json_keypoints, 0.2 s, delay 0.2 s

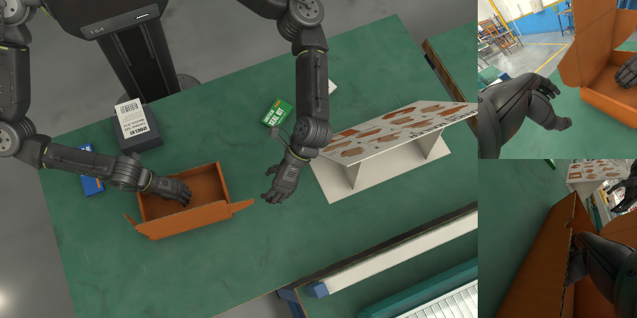R 511 -42 816, 27 -6 -96, 29 96 2, 40, tips 12 13 105, 18 66 105, 3 65 105, -10 66 102, -23 67 92. L 605 199 951, -19 -34 -92, -85 52 -2, 49, tips 12 -9 104, 18 -70 105, 3 -70 105, -10 -71 102, -24 -72 92. Base. Camera 801 36 1927, -28 12 -95, 38 93 0
{"right": {"points": [479.6, -34.8, 931.2, 502.7, -70.9, 815.2, 520.1, -14.0, 816.3], "thumb": [12.2, 13.3, 104.6], "index": [17.7, 65.6, 104.8], "middle": [3.4, 65.4, 105.4], "ring": [-10.5, 66.4, 102.0], "little": [-23.1, 67.4, 91.6]}, "left": {"points": [628.3, 239.8, 1061.2, 575.6, 216.7, 950.4, 634.6, 180.6, 951.4], "thumb": [12.3, -8.5, 104.2], "index": [17.6, -70.2, 105.3], "middle": [3.2, -70.4, 105.2], "ring": [-10.3, -71.0, 102.0], "little": [-23.5, -72.3, 92.0]}, "base": [0.0, 0.0, 0.000]}

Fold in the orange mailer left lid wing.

{"right": {"points": [480.3, -37.8, 913.1, 502.4, -73.1, 796.9, 519.5, -17.7, 797.8], "thumb": [20.7, 15.3, 104.7], "index": [19.5, 66.3, 105.5], "middle": [3.4, 65.5, 105.5], "ring": [-10.5, 66.2, 102.0], "little": [-23.0, 67.2, 91.6]}, "left": {"points": [647.1, 222.0, 1049.1, 593.2, 178.4, 945.1, 658.1, 153.4, 945.2], "thumb": [12.4, -8.6, 104.2], "index": [17.5, -70.1, 105.3], "middle": [3.3, -69.9, 105.2], "ring": [-10.2, -70.5, 102.1]}, "base": [0.0, 0.1, 0.000]}
